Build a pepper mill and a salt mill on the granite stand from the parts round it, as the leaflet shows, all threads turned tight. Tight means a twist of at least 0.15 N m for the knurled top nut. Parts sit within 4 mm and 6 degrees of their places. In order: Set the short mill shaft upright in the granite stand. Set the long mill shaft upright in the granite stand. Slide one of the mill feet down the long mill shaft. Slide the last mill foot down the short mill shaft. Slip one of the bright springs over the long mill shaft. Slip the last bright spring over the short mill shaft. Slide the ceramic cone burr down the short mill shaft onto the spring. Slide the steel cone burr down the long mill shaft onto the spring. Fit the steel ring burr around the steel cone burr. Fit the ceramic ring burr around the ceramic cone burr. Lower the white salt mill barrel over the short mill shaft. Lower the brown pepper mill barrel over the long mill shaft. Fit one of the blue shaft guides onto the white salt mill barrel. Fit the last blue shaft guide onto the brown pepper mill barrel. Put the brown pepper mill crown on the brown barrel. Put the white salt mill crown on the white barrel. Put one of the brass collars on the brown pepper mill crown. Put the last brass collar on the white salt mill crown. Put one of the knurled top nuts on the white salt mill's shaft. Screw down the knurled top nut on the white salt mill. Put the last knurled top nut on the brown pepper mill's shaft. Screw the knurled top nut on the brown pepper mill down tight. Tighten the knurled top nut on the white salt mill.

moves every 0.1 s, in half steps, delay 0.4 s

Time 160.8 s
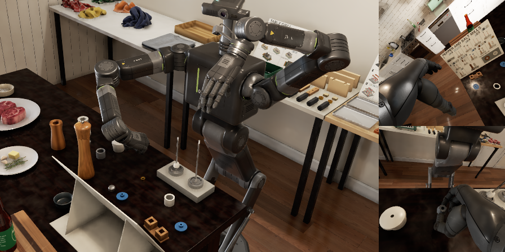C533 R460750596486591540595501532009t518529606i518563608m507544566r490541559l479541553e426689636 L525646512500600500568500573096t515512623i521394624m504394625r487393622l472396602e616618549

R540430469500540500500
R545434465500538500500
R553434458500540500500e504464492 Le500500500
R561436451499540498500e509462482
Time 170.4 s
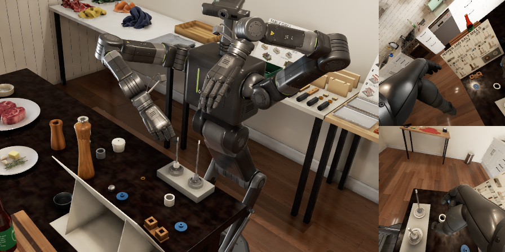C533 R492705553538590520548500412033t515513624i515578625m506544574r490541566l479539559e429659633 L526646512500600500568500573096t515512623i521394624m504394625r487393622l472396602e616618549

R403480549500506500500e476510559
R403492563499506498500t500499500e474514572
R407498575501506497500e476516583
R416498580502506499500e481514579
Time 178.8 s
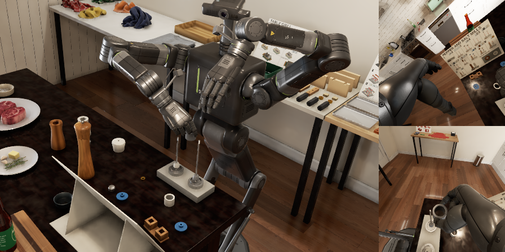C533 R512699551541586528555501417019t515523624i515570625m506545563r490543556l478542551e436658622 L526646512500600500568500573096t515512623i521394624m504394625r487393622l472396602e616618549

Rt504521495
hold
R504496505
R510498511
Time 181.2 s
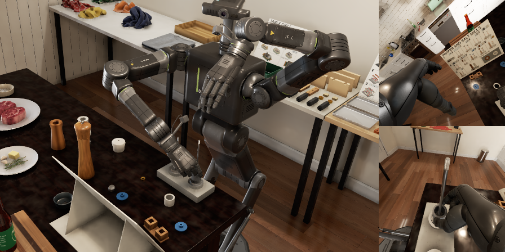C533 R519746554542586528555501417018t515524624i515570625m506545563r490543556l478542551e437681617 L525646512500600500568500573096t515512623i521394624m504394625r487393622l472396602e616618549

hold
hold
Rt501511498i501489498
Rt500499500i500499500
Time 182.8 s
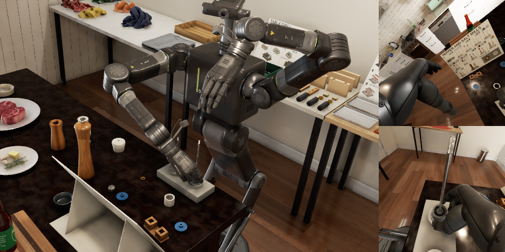C533 R520750554542587527555500417030t516516624i515578625m506544569r490541562l478540556e437684616 L526646512500600500568500573096t515512623i521394624m504394625r487393622l472396602e616618549

R456464477500508500500l501500501e489484512
R432490462500518500500e488500515
R413512452500526500500e484514522
R406524450500528500500l500499501e489520517
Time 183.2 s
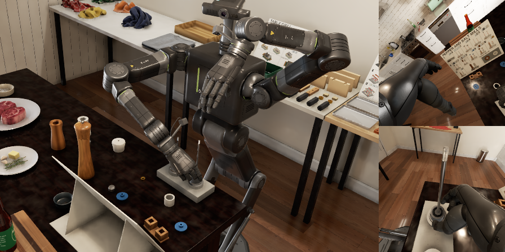C533 R517746553542587527555500416030t516516624i515578625m506543574r490541565l478540558e436682617 L526646512500600500568500573096t515512623i521394624m504394625r487393622l472396602e616618549

R417524455500526500500e492520513
R432526464498520501500e498520505
R456524477498514501500
R480522490
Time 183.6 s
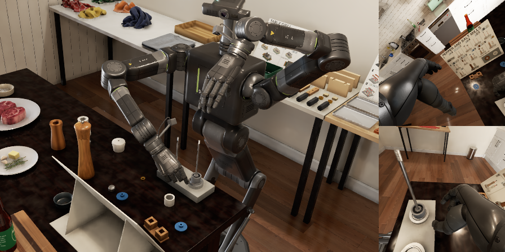C533 R504746545545587522543500410030t516516624i515578625m506544574r490540566l479540559e434682620 L526646512500600500568500573096t515512623i521394624m504394625r487393622l472396602e616618549

R493516498
R499508503
hold
hold
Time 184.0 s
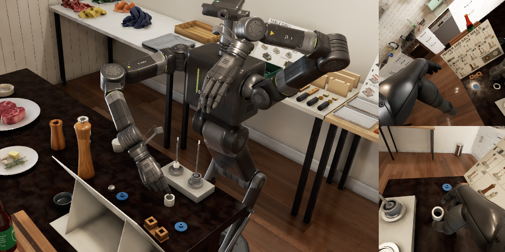C533 R492752537547587516531500405030t516516624i515578625m506544574r490540566l479539560e434687622 L525646512500600500568500573096t515512623i521394624m504394625r487393622l472396602e616619549

hold
R504502499
R509506497
R516516492
R518522492
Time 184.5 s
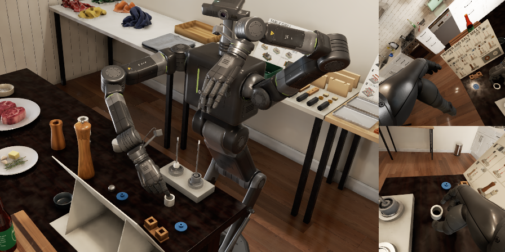C533 R492753537547587515531500405030t516516624i515578625m506544574r490540566l479539560e434688622 L525646512500600500568500573096t515512623i521394624m504394625r487393622l472396602e616618549

R513526495
R506526500
R501522502
R499516503
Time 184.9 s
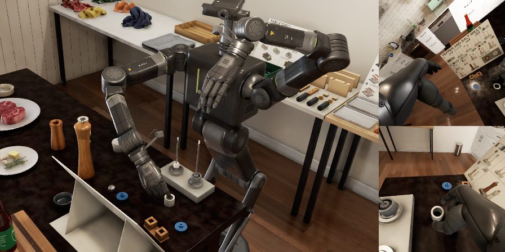C533 R494755536547587516532500405030t516516624i515578625m506544574r490540566l479539560e436690619 L525646512500600500568500573096t515512623i521394624m504394625r487393622l472396602e616618549

R499508503
hold
R501498502
hold
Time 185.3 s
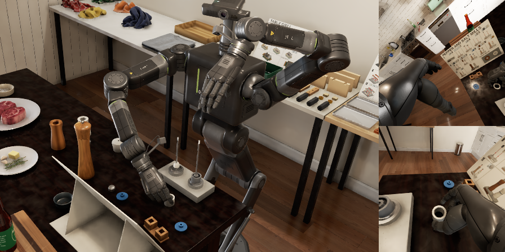C533 R495760535547587516532500405030t516516624i515578625m506544574r490540566l479539560e437694619 L526646512500600500568500573096t515512623i521394624m504394625r487393622l472396602e616618549

hold
Rt500505500i500495500
hold
Rt500505500i500495500
Rt500504500i500495500
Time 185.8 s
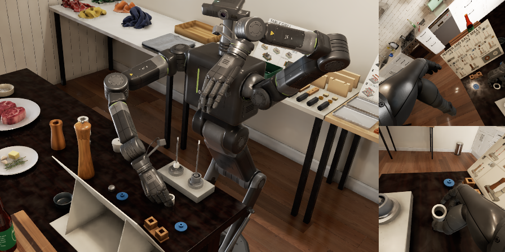C533 R495762535547587515531500405030t516516624i515578625m506544574r490540566l479539560e437695619 L526646512500600500568500573096t515512623i521394624m504394625r487393622l472396602e616618549

Rt500504500i500495500
Rt499504500i499495500
Ri500496499
Rt501512497i502488497m500500497r500500498l500501498
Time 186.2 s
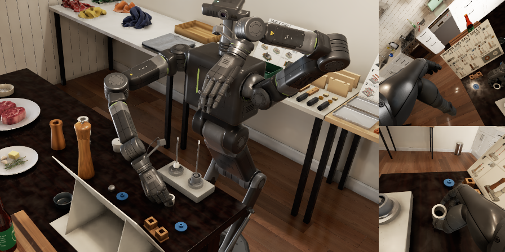C533 R495762535547587515531500405022t516521625i515572625m506544574r490540566l479539560e437695619 L525646512500600500568500573096t515512623i521394624m504394625r487393622l472396602e616618549

Rt502520494i503481494r500500497l501500497
Rt502521494i503480494m500500497r500500497l501501497
R501492502t502522494i503479494m500500497r500500497l501501497
R501484504m500500497r500500497
R500468511m500500497r500500497l500500498
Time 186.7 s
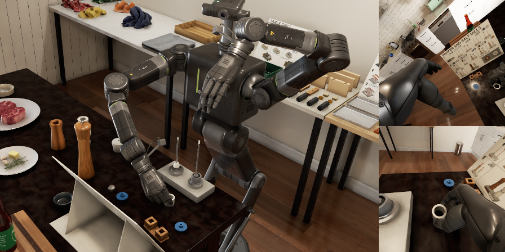C533 R495762535547587515531500405019t515523624i515569625m506544573r490540565l478539559e437695619 L526646512500600500568500573096t515512623i521394624m504394625r487393622l472396602e616618549

R497452522m500500497r500500497l500500498e481458517
R496434537e471440527
R495420553m500500497r500501497l500501498e465428540
R495410565e463428551
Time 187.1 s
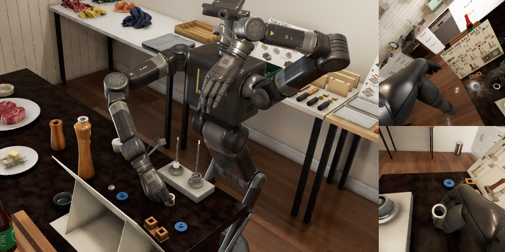C533 R495760535547587515532500405018t515523624i516569625m506544569r490540561l479540555e436693619 L525646512500600500568500573096t515512623i521394624m504394625r487393622l472396602e616618549

R494402568e467420558
R494404568501500497500m500501498r499501499l500501499e472426560
R494400568
R494404568
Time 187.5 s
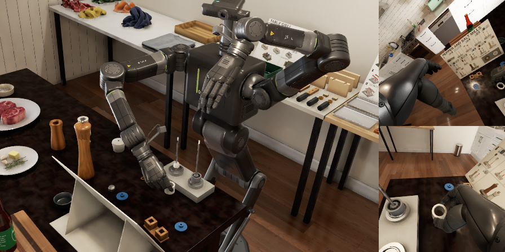C533 R495749541547587515531500405018t515523624i517569625m506544566r490541558l479540553e432683624 L525646512500600500568500573096t515512623i521394624m504394625r487393622l472396602e616619549

R494408568t503521494r500501499l500500499
R494414561
R495426553e495460553
R497448539e499470539
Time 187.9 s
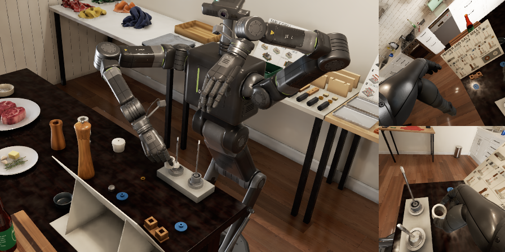C533 R493729555548587515531499405018t515523624i517569625m506545563r490542557l478542552e426667636 L526646512500600500568500573096t515512623i521394624m504394625r487393622l472396602e616618549

R498474524e499486522
R500492513e499500509
Re499502503
hold
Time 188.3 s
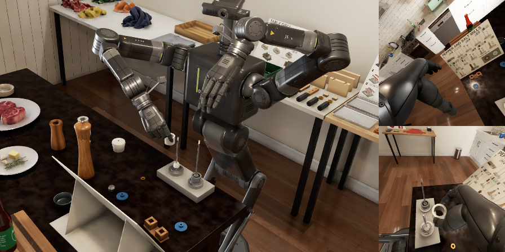C533 R492711568548587515531499405018t516524624i517569625m506545563r490543556l478542551e423657651 L525646513500600500568500573096t515512623i521394624m504394625r487393622l472396602e616618549

hold
R499498503
hold
hold
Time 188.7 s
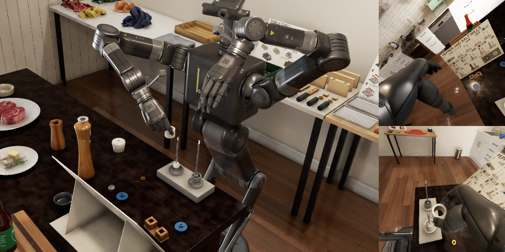C533 R492710570548586515531500405018t516524624i517569625m506545563r490543556l478542551e423656652 L526646512500600500568500573096t515512623i521394624m504394625r487393622l472396602e616618549

R508498504
R520500508
R534502513
R541506515
R532522512
R517542507
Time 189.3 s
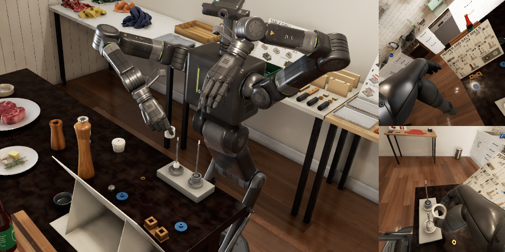C533 R492710570548586515531500405018t516524624i517569625m506545563r490543556l478542551e423656652 L525646512500600500568500573096t515512623i521394624m504394625r487393622l472396602e616618549

R505564502
R499580503e500524477
R496590501e500528475
R498590501e502534470
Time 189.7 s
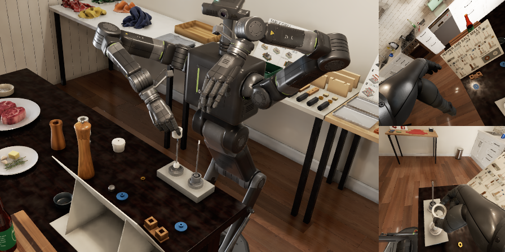C533 R499712572548587515531500405018t516524624i517569625m506545563r490543556l478542551e424654650 L526646512500600500568500573096t515512623i521394624m504394625r487393622l472396602e616618549

R501584502e501538472
R499574504e502534476
R499556503e504526480
R499538503t503521494e500518489
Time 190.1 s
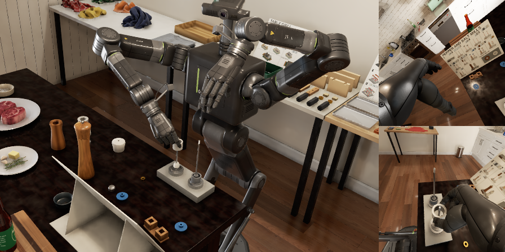C533 R500727572548586516531500405018t516524624i517569625m506545563r490543556l478542551e424659646 L525646512500600500568500573096t515512623i521394624m504394625r487393622l472396602e616618549

R499530503e501518491
R499528503e501514491
R499524503e504510488
R500518500e503508490
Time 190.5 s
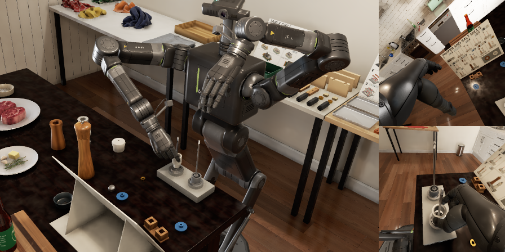C533 R500744572548586516531500405018t516524624i517569625m506545563r490543556l478542551e424667640 L525646512500600500568500573096t515512623i521394624m504394625r487393622l472396602e616618549

Re499506498
R499502503
hold
hold
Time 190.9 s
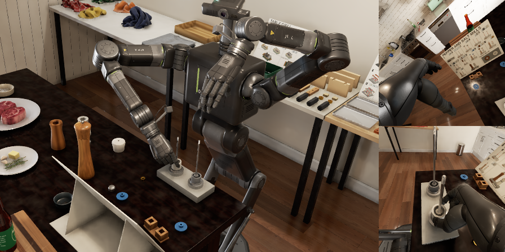C533 R500749572548586515531500405018t517524624i517569625m506545563r490543556l478542551e424669639 L525646512500600500568500573096t515512623i521394624m504394625r487393622l472396602e616618549

hold
hold
Rt501516496i501483495
Rt500505499i500494499
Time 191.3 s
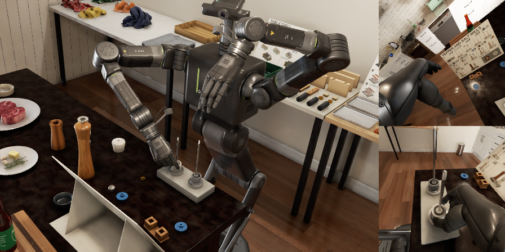C533 R500750572548586515531500405018t517524624i517569625m506545563r490543556l478542551e424670639 L526646512500600500568500573096t515512623i521394624m504394625r487393622l472396602e616618549

Rt500499500i500501500
Rt500499500
Rt500499500i500502500
Rt500498500i500502500
Rt500495500i501506500m500500502r500499502l500499501
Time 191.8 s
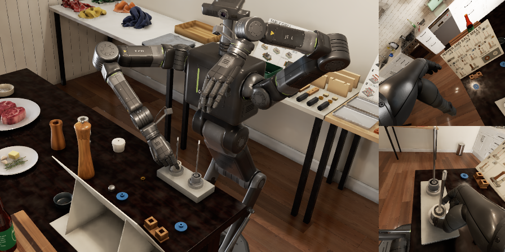C533 R500750572548586515531500405020t517522624i516570625m506545563r490543556l478542551e424670639 L526646512500600500568500573096t515512623i521394624m504394625r487393622l472396602e616618549

R501498502t499495500i500505500m500499506r500497503
Ri499504500r500498506l501498505
Rt499498500m500500506r500499504l501499504
Rt499499500m500500506r500500503
R496490501t499500500r500500502l501499504
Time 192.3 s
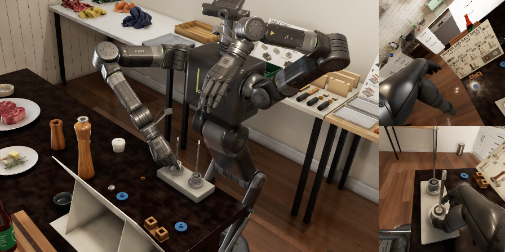C533 R500750572548586515531500405027t517518624i517575626m506545564r490542557l478541551e424670639 L526646512500600500568500573096t515512623i521394624m504394625r487393622l472396602e616618549

R491480499r500500502l501499504
R481464500r500500502
R470456504t500497500i500503500r500500502
R448462527500506500500t500495500i500505500r500500502
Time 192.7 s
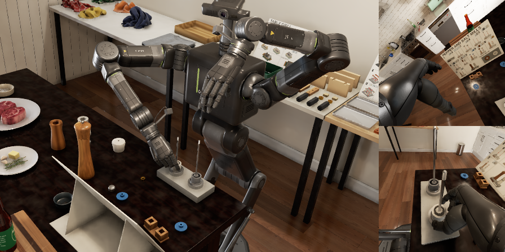C533 R500750572548586516531500405030t516516624i515578626m506544573r490540562l478540555e424670639 L526646512500600500568500573096t515512623i521394624m504394625r487393622l472396602e616618549

R429478550500510500500
R415490566500512500500e479508615
R410492571500512500500
R409494572500512500500
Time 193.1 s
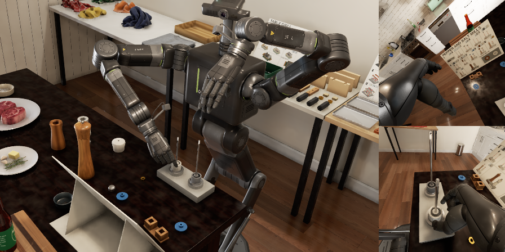C533 R495743572548587515531500405032t515514624i515579626m506544574r490540565l479539559e421670648 L526646512500600500568500573096t515512623i521394624m504394625r487393622l472396602e616618549

R410496571500512500500
R412494569500512500500
R414492568502512499500e523508604
R411492567502512499500
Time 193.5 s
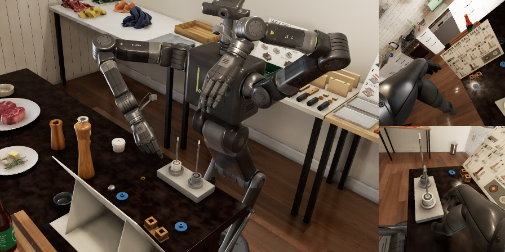C533 R481741583549587511523499403037t515511624i515582626m506544574r490540566l479539559e418671666 L525646513500600500568500573096t515512623i521394624m504394625r487393622l472396602e616618549

R409492568500514500500
R412494569501514502500
R410496569503512501500
R409494568502512499500
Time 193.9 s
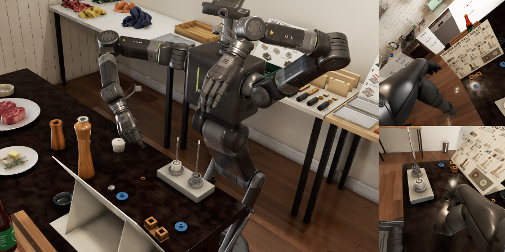C533 R462740597550587507515499401037t515511624i515582626m506544574r490540566l479539559e421676690 L525646513500600500568500573096t515512623i521394624m504394625r487393622l472396602e616618549

R411494567500514500500
R413494566500514500500
R411494567500514500500
R411494567502512499500
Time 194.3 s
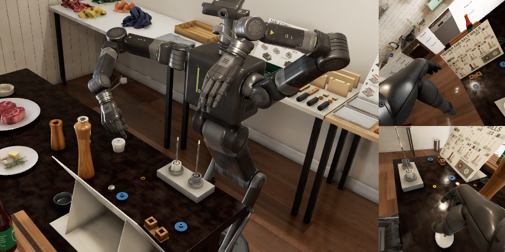C533 R444739611550587502505500400037t515511624i515583626m506544574r490540566l479539559e428678708 L525646513500600500568500573096t515512623i521394624m504394625r487393622l472396602e616618549

R409494568503512501500
R411494567503510501500
R411492567500512500500
R418494562500512500500
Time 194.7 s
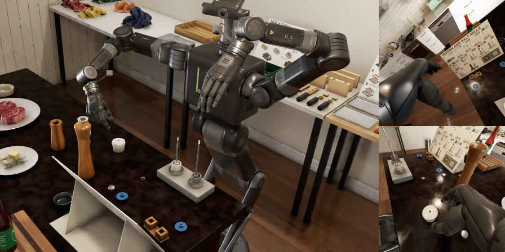C533 R423738626550586496494499400037t515511624i515582626m506544574r490540566l479539559e435679719 L525646513500600500568500573096t515512623i521394624m504394625r487393622l472396602e616618549

R425496558500510500500
R439500544501508502500
R454508533503506501500
R474514517502504499500
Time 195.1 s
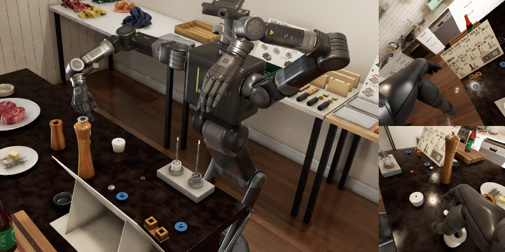C533 R405737640550586492485499401037t515511624i515582626m506544574r490540566l479539559e436679720 L525646513500600500568500573096t515512623i521394624m504394625r487393622l472396602e616618549

R489516506
R498510501
R500504500501500502500
hold
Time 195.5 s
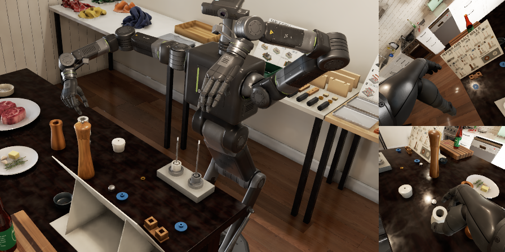C533 R393738649549587490480500402037t515511624i515582626m506544574r490540566l479539559e435680718 L525646513500600500568500573096t515512623i521394624m504394625r487393622l472396602e616618549

hold
hold
hold
hold
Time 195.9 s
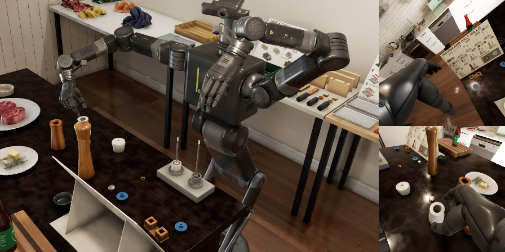C533 R393740650549587489480500402037t515511624i515582626m506544574r490540566l479539559e434680718 L525646513500600500568500573096t515512623i521394624m504394625r487393622l472396602e616618549

R502496493
hold
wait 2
R504502492
R506508487
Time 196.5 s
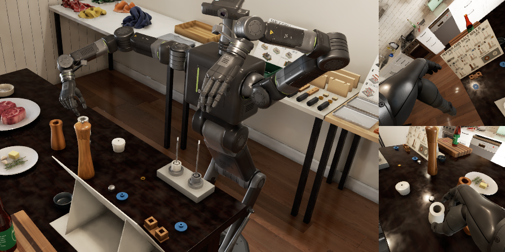C533 R393740649549587490480500402037t515511624i515582626m506544574r490540566l479539559e434680718 L525646513500600500568500573096t515512623i521394624m504394625r487393622l472396602e616618549

R511516477
R511522471
R510528475
R504530488
R503530497
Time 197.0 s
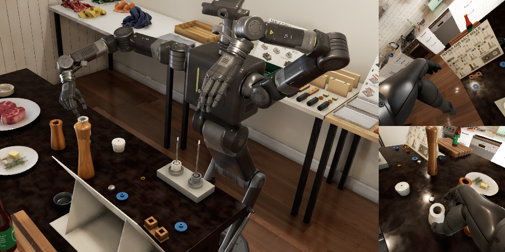C533 R393741648549587490480500402037t515511624i515582626m506544574r490540566l479539559e434680717 L525646513500600500568500573096t515512623i521394624m504394625r487393622l472396602e616618549

R502528499
R502522499
R502516499
R499508498
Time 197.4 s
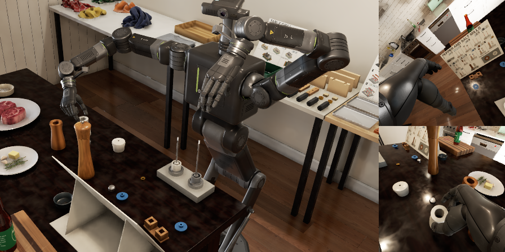C533 R395746644549587490480500402037t515511624i515582626m506544574r490540566l479539559e432681715 L525646513500600500568500573096t515512623i521394624m504394625r487393622l472396602e616618549

hold
R502500499502500499500m500500501
hold
hold
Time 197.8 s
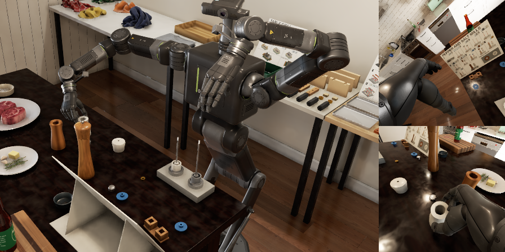C533 R395752644549587489480500402037t515511624i515582626m506544573r490540566l479539559e431681714 L525646513500600500568500573096t515512623i521394624m504394625r487393622l472396602e616618549

Rt500505500i500496500
Ri500495500
Rt500505500i500495500
Rt500504500i500495500
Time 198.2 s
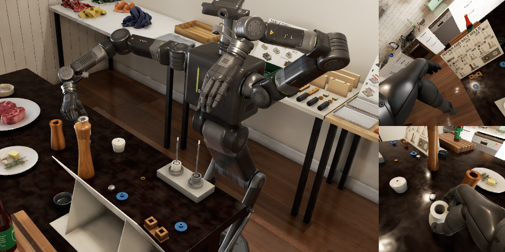C533 R395752644549587490480500402037t516511624i515582626m506544573r490540566l479539559e431682713 L525646513500600500568500573096t515512623i521394624m504394625r487393622l472396602e616618549

Ri500495500
Rt500499500i500495500
Rt500502500i500497500
Rt500513498i501488497m500500499r500500499l500501499
Rt501523496i502479495m500500497r500500497l500500497
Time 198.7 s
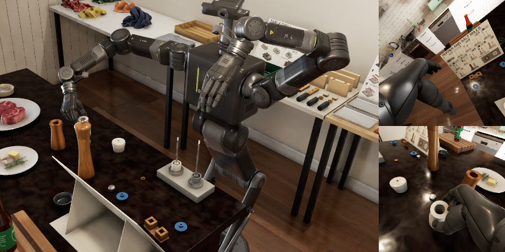C533 R395752644549587490480500402029t516516624i515577626m506544573r490540566l479539559e431681713 L525646513500600500568500573096t515512623i521394624m504394625r487393622l472396602e616618549

Rt502526494i503475493
R501496497m500500497r500500497l501500497
R501488497t502527494i503474493m500500497r500500497
R508476493m500500497l501501498
R521468482m500500497r500500497l500500498
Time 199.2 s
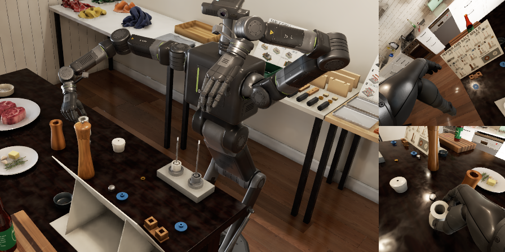C533 R395752644549587490480500402025t515518624i515573625m506544571r490540563l479539557e431682713 L525646513500600500568500573096t515512623i521394624m504394625r487393622l472396602e616618549

R541462467500496500500
R561458451500494500500t502526493m500500497r500501497l500500498
R576454440500494500500
R581454436500494500500
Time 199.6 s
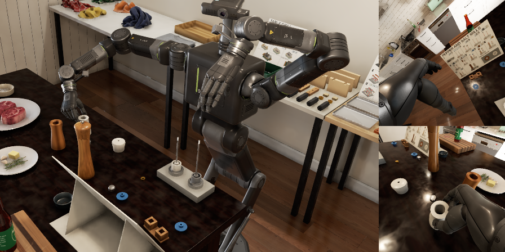C533 R396749643549587490480500402025t515518624i514573625m506544567r490540560l479540554e432681715 L525646513500600500568500573096t515512623i521394624m504394625r487393622l472396602e616618549

R585452432497494499500t501526493m500501498r500501499l500501499
R583454435499494498500
R583454435500494500500
R585454432500494500500r499501499l500501499
